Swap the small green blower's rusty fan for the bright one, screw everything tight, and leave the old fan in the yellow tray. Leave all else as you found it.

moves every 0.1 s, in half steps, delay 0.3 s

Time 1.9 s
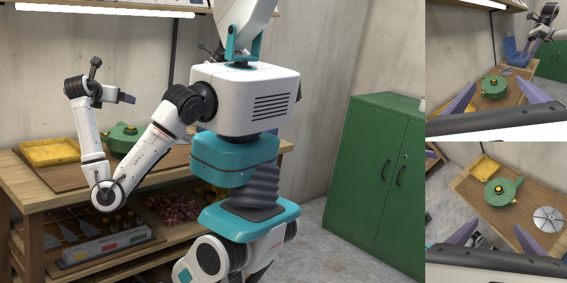C519 R486611664454588488526526593103e573591708 L432597611523536590597495478115e447639521

R436542551500536458500e418446483 L537486518444512454500
R435544561511538466489e417448475 L531496533436504448491
R442538563518532476500e427464474 L522512546431494452500
R451528559521524485494e442476474 L512526555427482459490e480466585
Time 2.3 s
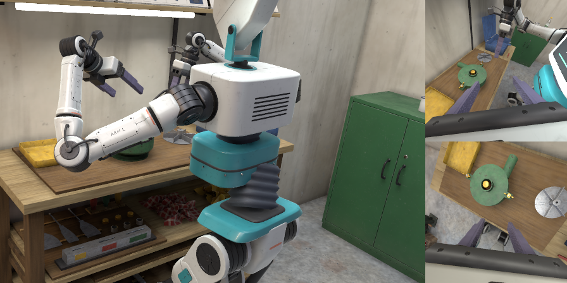C519 R474619670484597482553524581067e552586706 L441591611550560563587465465096e422613524

R462518547519516492500 L496542564426470470500e486466573
R472508533514512498500 L480558573426460482491e491460569
R485504521508508500500 L464578575432454502500e491446555
R494500508 L447590574440452522491e490426545
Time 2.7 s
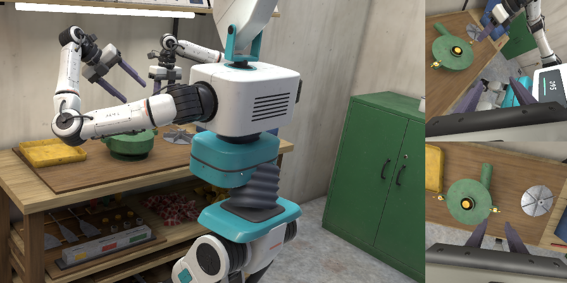C519 R462626683499600495572504569050e535577699 L445595622569565533568426503077e415603544

L427596564453460545500e498434549
L414594553464474563494e506440555
L411574539476490566500e510446553
L418546527485504563497
